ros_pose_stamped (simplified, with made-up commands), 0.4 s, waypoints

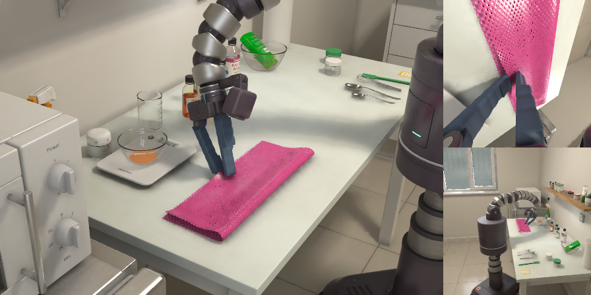R 643 31 775, -11 49 -87, -63 64 44, 17. Camera 955 1206 1495, -21 -85 -48, -97 23 3
pose: {position: {x: 0.6429, y: 0.0313, z: 0.7746}, orientation: {x: -0.335, y: 0.906, z: 0.256, w: 0.036}}
gripper: {position: 0.0166}

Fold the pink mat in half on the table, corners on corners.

pose: {position: {x: 0.6472, y: 0.0290, z: 0.8163}, orientation: {x: -0.358, y: 0.916, z: 0.165, w: 0.078}}
gripper: {position: 0.0369}
